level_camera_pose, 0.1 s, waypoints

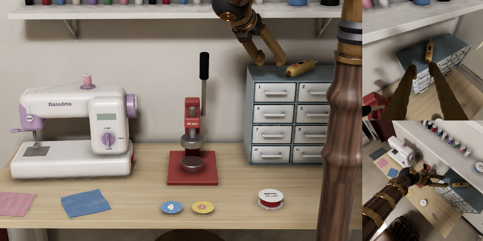R 261 387 1388, 44 63 64, 87 -12 -49, 40. Camera 771, 0 39 92, 100 1 0
R565597597544563564587488451040

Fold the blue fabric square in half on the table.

R550603586531568566595478479040
